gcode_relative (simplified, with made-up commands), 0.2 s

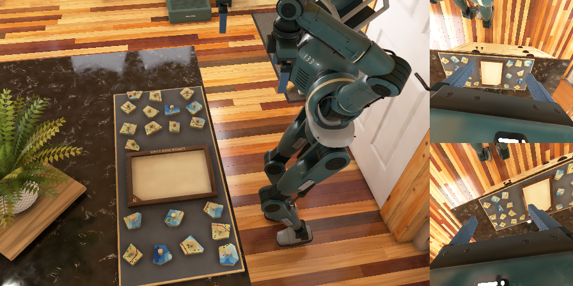R 416 12 483, 0 0 -100, 0 100 0, 110. L 273 314 510, 0 0 -100, 0 100 0, 110. Base. Camera 479 1191 1236, -3 -66 -75, -100 2 2

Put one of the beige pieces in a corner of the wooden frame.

M100 (base) 21.9 33.6 -0.2
